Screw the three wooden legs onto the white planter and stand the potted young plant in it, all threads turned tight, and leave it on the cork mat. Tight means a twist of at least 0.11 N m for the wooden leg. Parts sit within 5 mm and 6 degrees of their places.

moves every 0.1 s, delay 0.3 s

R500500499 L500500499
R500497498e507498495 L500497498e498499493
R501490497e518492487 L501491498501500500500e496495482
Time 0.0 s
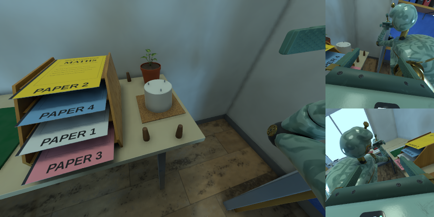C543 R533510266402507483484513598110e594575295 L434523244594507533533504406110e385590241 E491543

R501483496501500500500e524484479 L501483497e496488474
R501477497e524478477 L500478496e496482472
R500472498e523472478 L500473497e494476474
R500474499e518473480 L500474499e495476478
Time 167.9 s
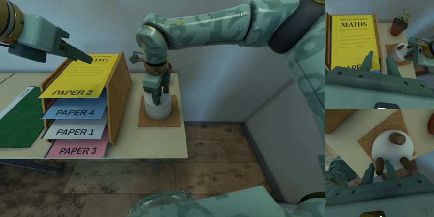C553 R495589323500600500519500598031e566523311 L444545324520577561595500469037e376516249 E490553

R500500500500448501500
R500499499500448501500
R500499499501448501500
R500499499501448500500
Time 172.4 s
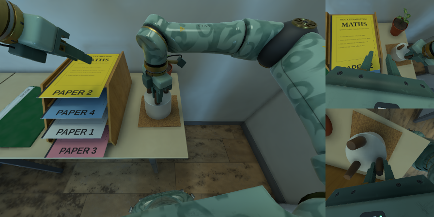C553 R495589323499600500550501413022e568533313 L444545324520577561595500469037e376516250 E490553

R500499500
R500496499500492500500
R500496499500472500500
R500497499500455500500
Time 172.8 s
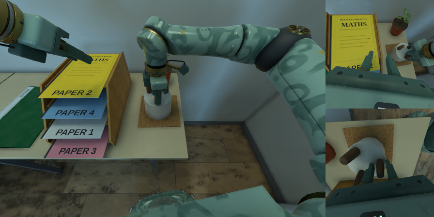C553 R495590323500600500520500402032e568536313 L444545324520577561595500469037e376516249 E490553

R500499499500450501500
R500499499501449501500
R500499500501449501500
R500499500501449500500
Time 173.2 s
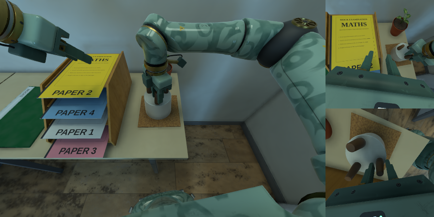C553 R495589323500600499570500428032e568532313 L444545324520577561595500469037e376516249 E490553

R500500499501449500500
R500499499501449501500
R500499499500449501500
R500500500500449500500
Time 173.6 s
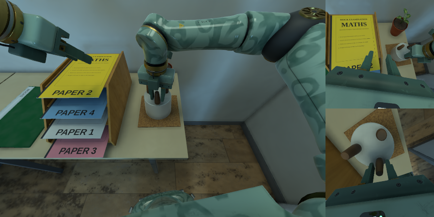C553 R495589323500600500599500488032e567529313 L444545324520577561595500469037e376516249 E490553

R500500500501449500500
R500499499501449501500
R500499499501449501500
R500500500500449501500
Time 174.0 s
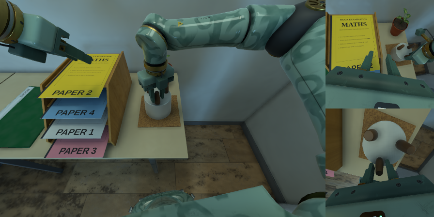C553 R495589323501600500579500561032e567526312 L444545324520577561595500469037e376516249 E490553

R500499500500450501500
R500499500501449501500
R501499499501449500500
R500500499501449500500
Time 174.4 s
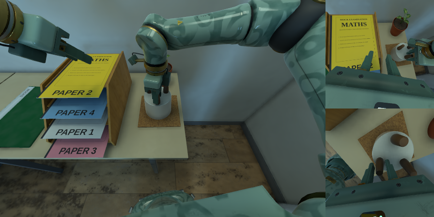C553 R495589323500600499513501599032e566523311 L444545324520577561595500469037e376516249 E490553

R500500499501449501500
R500499499500450501500
R500499500500449500500
R500500500501449500500
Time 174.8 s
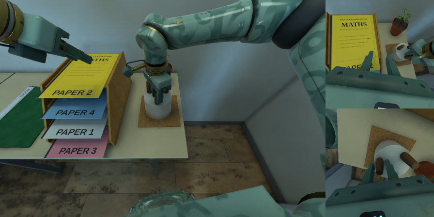C553 R495589323500600500439500580032e566521311 L444545324520577561595500469037e376516249 E490553

R500500499501449501500
R500499499501449501500
R500499500501449500500
R500499500501457500500
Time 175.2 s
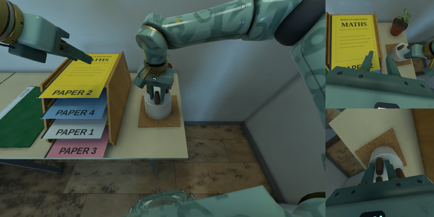C553 R495589323500600500401500515032e566519310 L444545324520577561595500469037e376516249 E490553

R500499499500477500500
R501500499
hold
hold
